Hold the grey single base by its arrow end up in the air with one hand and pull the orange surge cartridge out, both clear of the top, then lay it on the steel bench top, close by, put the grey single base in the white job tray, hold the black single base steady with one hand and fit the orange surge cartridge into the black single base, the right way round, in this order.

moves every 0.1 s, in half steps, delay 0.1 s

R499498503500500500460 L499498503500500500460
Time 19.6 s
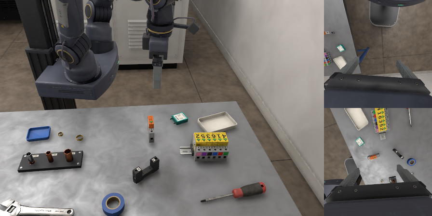C539 R502600409500600500495500400110e434540449 L513594513500600500505500600110e459541569

R496504501501504502460 L497500499498500501460
R496514501504510505460 L496502493496498501460
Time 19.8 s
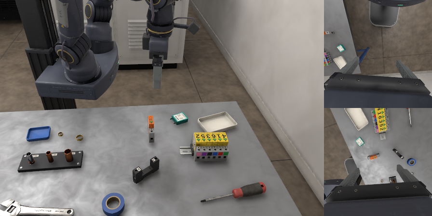C539 R502600409500600500495500400110e434540449 L513594513500600500505500600110e459541569

R494526500509520510460 L492504484494496502500
R494538500513528513460 L491506473491494503460
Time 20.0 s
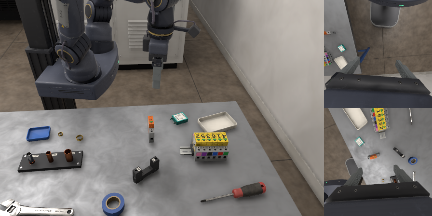C539 R501602409498600502490502401085e435540449 L513594512499600499504501600099e459541569

R491546499513532515463 L489510466487492506472
R492548501514534516500 L487512460484488508500
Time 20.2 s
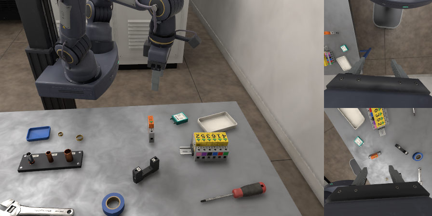C539 R501606408493599508479506402056e438542447 L512595509498600495502505600070e459541569

R493548498514534516500 L488512456484488508500
R494548500514534516500 L487512454484488508500
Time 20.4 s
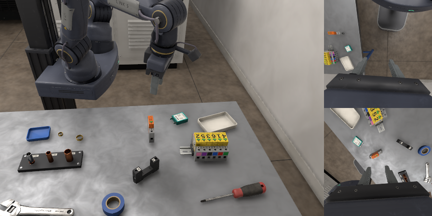C539 R500611408489598514467509406040e442544446 L511596504495599489497511599064e460542568

R494546500515534514500 L487512454484490508500
R492546501515534514500 L487510454481490506500
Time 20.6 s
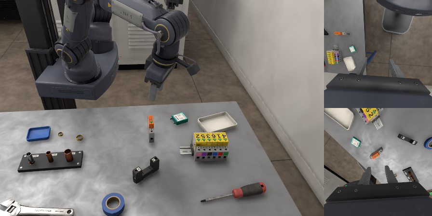C539 R500616408485597520456512411040e446547444 L510598499493598484493516599064e461542567

R491546499514534516500 L487510454481488506500
R496548499514534516500 L487512454482488508500
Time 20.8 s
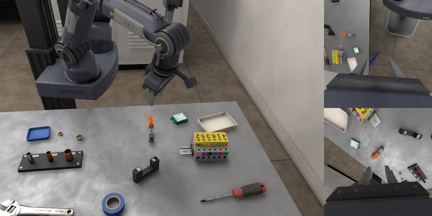C539 R499621407483595527445514418040e449549441 L509599494491597477489522597064e462543566

R496548499514534516500 L487512454482488508500
R496546499514534516500 L488512456484490508500
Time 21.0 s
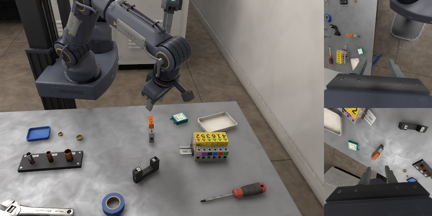C539 R499626407481592534434514426040e452553439 L508600489489595471484527595064e462543566

R494544500516534516500 L488510456483490506500
R496544499515534514500 L489510455483488506500
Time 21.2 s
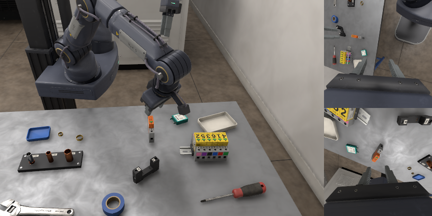C539 R499631407480589542425514436040e455557436 L506602484488593465480532593064e463544565

R496546501513532515500 L489510455482488508500
R496546501514534516500 L487510454482488508500
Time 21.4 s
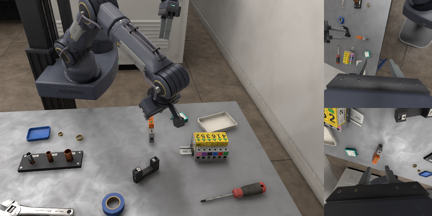C539 R498636407482585549417513446040e457561434 L505603480488591460475537590064e463544565

R497546499514534516500 L488510456484490508500
R497544499514534516500 L488510456484490508500
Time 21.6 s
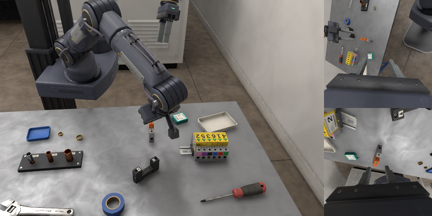C539 R498641407483582555410510457040e459565431 L504604475486587453470541586064e464545564

R497544499513534515500 L491510459484490508500
R497544499515534514500 L492508463485490505500
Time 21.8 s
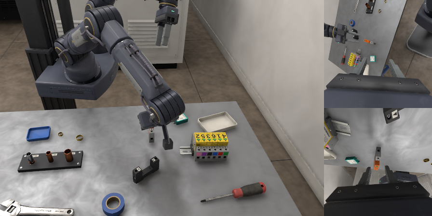C539 R498646406485578561405507468040e461570428 L503606470486584448466545583064e465546563

R497538499513530513500 L491504472489492504500
R498530501510522511500 L491502480492494503500
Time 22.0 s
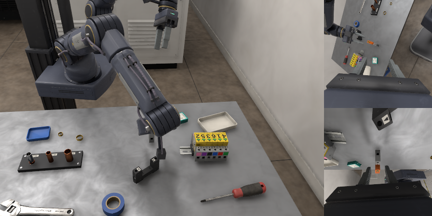C539 R498651406489573568402502482040e462576424 L502607465486581443462549579064e466546562

R498518501506514506500 L495500491494498502500
hold
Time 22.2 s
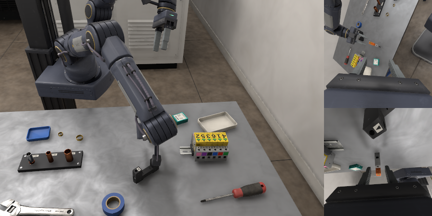C539 R498654405491571570401500488040e462579423 L502607464486580441461550577064e466547562

hold
hold
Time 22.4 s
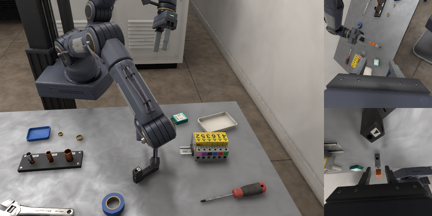C539 R498654405492570570401500488040e462579422 L502607464486580441461550577064e466547562

hold
R499498503
hold
R497496505 L495498504
hold
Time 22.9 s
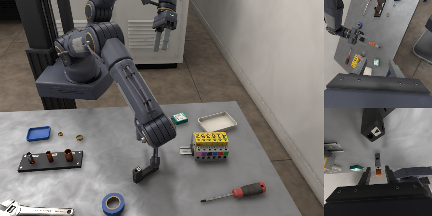C539 R498654405492570570401500488040e462579422 L502607464486580441461550577064e466547562

hold
hold
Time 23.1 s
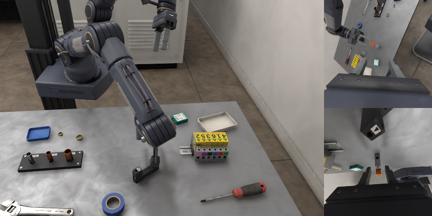C539 R498653406492571570401500488040e462578423 L502607464486580441461550577064e466546563

R498512507 L496500493498498501500
R497526511 L494502481494496502500
R496542518 L490506463491492503500
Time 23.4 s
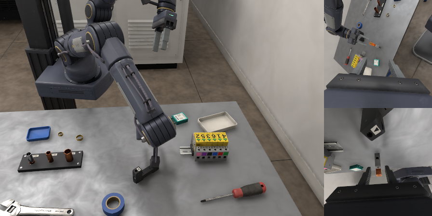C539 R498655406492571570401500488040e462579423 L501607463486579440460551576064e466547562

R496546518498502501500 L489508455489492506500
R495536516 L489506459489494506500
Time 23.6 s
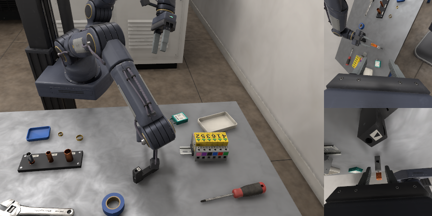C539 R498658408492570570401500488040e463579423 L501607460486577438458552574064e466547561

R497522511 L493502473492494503500
L496500489496496501500
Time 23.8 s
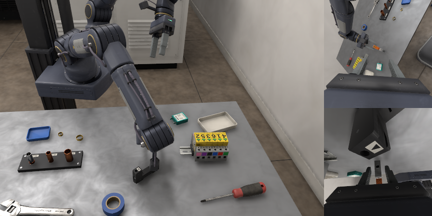C539 R498663409492571570401500489040e463580423 L500608455486574434455554571064e467549558

R497502505 L497500497
hold
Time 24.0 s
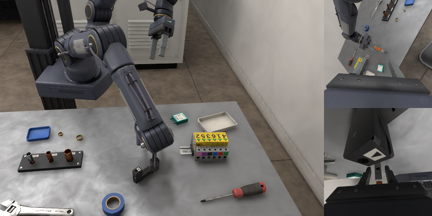C539 R498664410492571570401499489040e463580423 L499609453487574434454554570064e467549558

R498498501500500500460
hold
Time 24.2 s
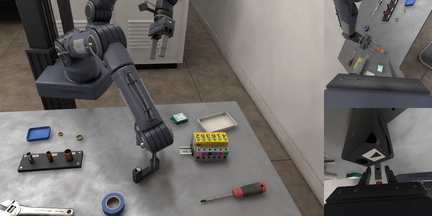C539 R498664410492571570401500489040e463580423 L500609453487574434453554570064e467549558

L499498503
hold
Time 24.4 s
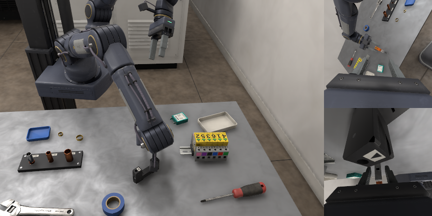C539 R498664410492571570401499489040e463581422 L500609453487574434453554570064e467549558

hold
hold
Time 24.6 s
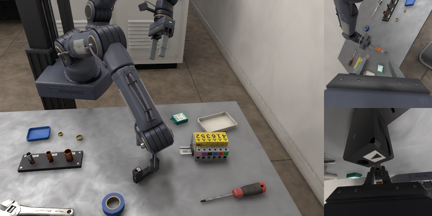C539 R498664410492571570401499489018e463581422 L500609453487574434453554570064e467549558

R497496503
R499484503499498498500 L498500501
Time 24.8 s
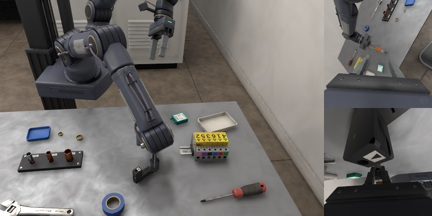C539 R498664410492571570401499489017e463581422 L500609453487574434453554570064e467549558

R499470504497496497500 L497500497
R502456512493492492500 L496504493497500499500
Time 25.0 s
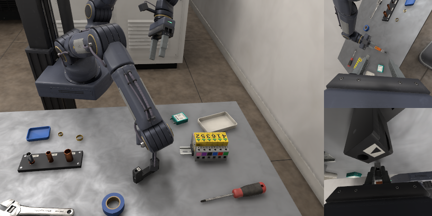C539 R498662410492572569401500488017e463578423 L500609453487574434453554570064e467549558

R505448522489486485500 L494506489
R509444527485478480500 L493510485498498501500
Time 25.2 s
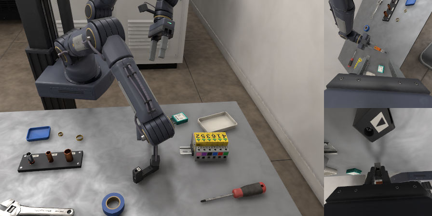C539 R498657412492574566401504483017e461573426 L499610452487573433454555569064e467549557

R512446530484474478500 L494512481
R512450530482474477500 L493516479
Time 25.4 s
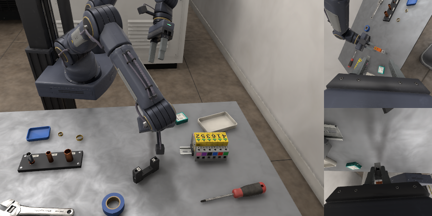C539 R499653414492578562403509476017e460569428 L499611450487573433453555569064e468550556

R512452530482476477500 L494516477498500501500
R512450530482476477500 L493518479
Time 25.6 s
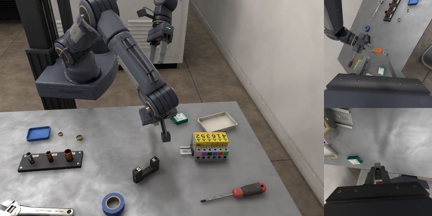C539 R501648416494583556407515467017e458562432 L498612448487573433453555569064e468551554

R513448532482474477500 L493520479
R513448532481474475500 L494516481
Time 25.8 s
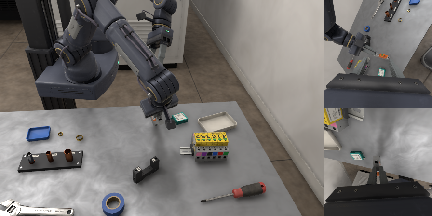C539 R502643419496586550412520458000e454557436 L498615445487572432453555569064e469552552

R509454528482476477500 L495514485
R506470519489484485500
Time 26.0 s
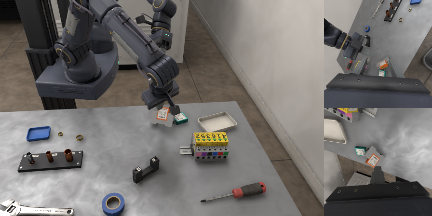C539 R504637423500591542420525446000e448549441 L497617443487572432453555569064e469554549

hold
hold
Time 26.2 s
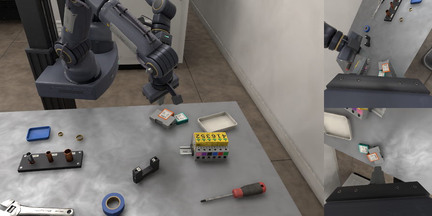C539 R504636424501591541422526444000e447548442 L497617443487572432453555569064e469555549

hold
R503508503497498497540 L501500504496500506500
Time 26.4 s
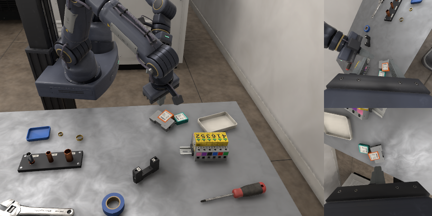C539 R504636424501591541422526444000e447548442 L498617442487572432453555569064e469555549

R508522504491496492540 L504502507491500511500
R516542505483494487540 L512508511487502519500
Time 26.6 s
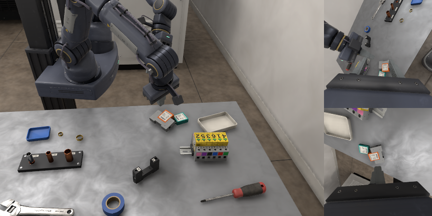C539 R505637424502592539423526442000e447548442 L498617443485571431451555568064e470555549

R521556506477494482540 L516508511483502527500
R525564506476492478540 L519508513480502530500
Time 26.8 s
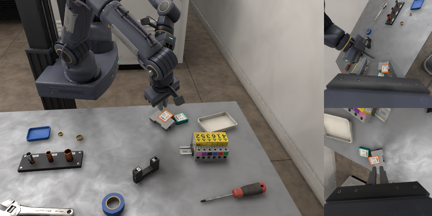C539 R507642424506594534425526439016e447548442 L499618443479566428448555566064e473557551

R525562505477492480540 L519506513480502530500
R518546504482494483526 L514504510485502524500
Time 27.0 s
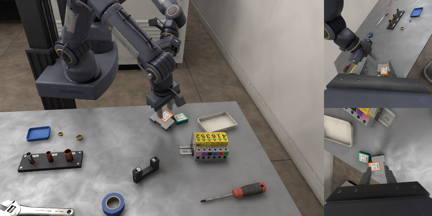C539 R510649425512596526429526435045e447548443 L502619445472559424442553562064e479561554

R512530504485496488500 L509504510489502516500
R503514503 L502500506492500509500
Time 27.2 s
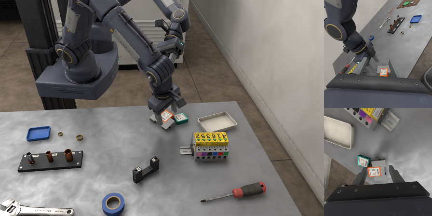C539 R512654425516597520432526432064e448548443 L503620445467553422438551560064e484565556

L499498503497500503500
hold
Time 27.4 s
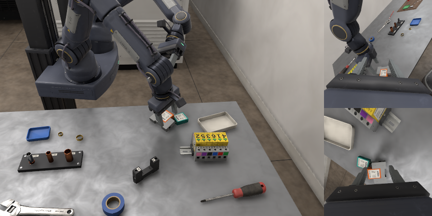C539 R512655425518597518432525431064e449548443 L504620446466550420437551559064e486567557

R499498503
R501500502 L499498504
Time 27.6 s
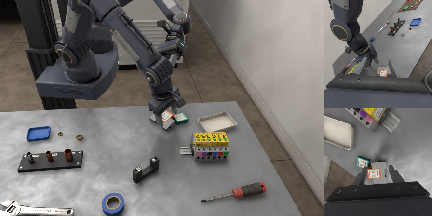C539 R512655425518597518432525431064e449548443 L504620445466550421437551559064e486567557

R501510504 L502500506496500506500
R501522504 L507502508491500511500
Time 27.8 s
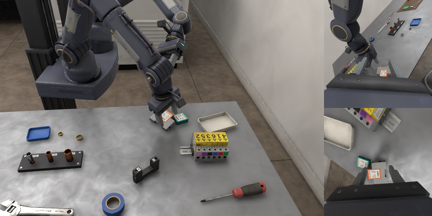C539 R512656425518597518432525431064e449548443 L504620446466550420437551559064e486567557

R504534507 L515506512488502521500
R507540508499498498500 L522506516483502525500
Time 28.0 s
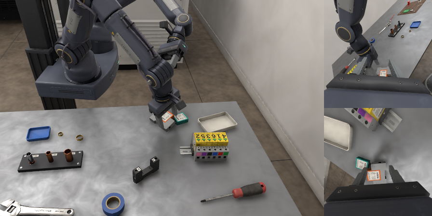C539 R513659425518597518432525431064e450549443 L505621446463545419434549557064e488569558

R504534507 L520506517485502524500
R501518504 L513502513489502516500
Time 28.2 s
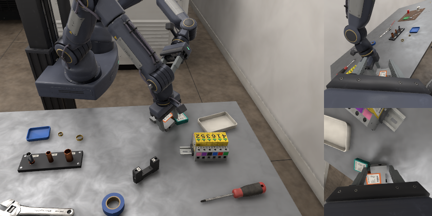C539 R514663426518597518433526430064e452551442 L508622448459537417430546555064e491574560

R499506503 L502498506494500508500
L499500503497500503500
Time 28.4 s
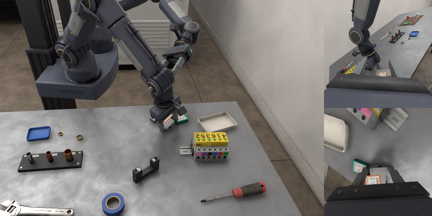C539 R514665426518597518433526430064e454552441 L509622449456532416428544554064e494578561

L499498503
R498496501500500500460
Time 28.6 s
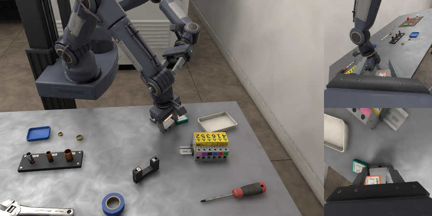C539 R514665426518597518433526430064e454553441 L509622449456531416428544554064e494579561

R498496501500500500460 L499498503
R498498501500500500460
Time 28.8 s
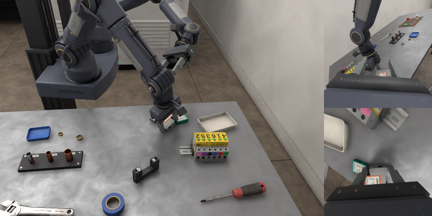C539 R514665426518597518433526430063e454553441 L509622449456531416428544554064e495579561

R499498503500500500460
R499498503500500500490
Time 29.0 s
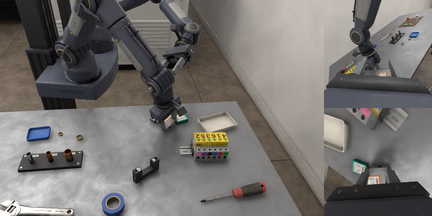C539 R514665426518597518433526430049e454553441 L509622449456531416428544554064e495579561

R499498503498500501490
R499496503498500501490
R499486503500500500500 L501500504497500503500
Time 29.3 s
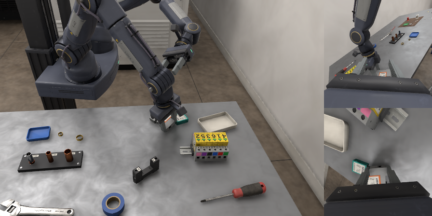C539 R514665426518597518433525430049e454553441 L509622449456531416428544554064e495579561

R498474501501500497500 L504500505494500508500
R501454502505496490500 L511504507490500514500
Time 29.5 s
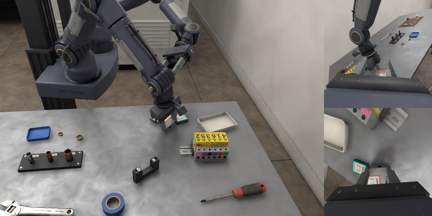C539 R514664426518597518433525430049e454552441 L509622449456530416428544554064e495579561

R501444504510490484500 L513504508487502519500
R503438503511486477500 L518508509486502521500
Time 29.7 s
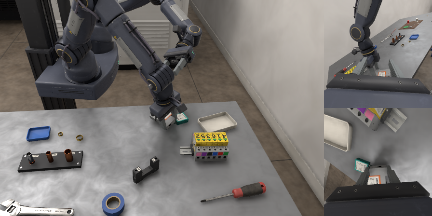C539 R514660426520596519434528430049e451551442 L510622449454526415426542552064e496582562

R504440505515484474500 L520506508485502524500
R504438507516482472500 L520506510483502525500
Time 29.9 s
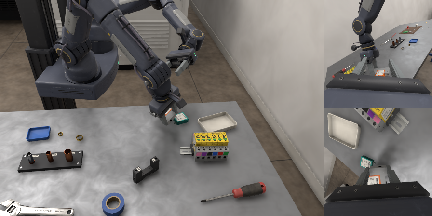C539 R515654426526594524440535428049e446549441 L512623450452518414423538551064e498587562

R504440507516482472500 L520506510483502525500
R504438505516482472500 L517506507484502522500
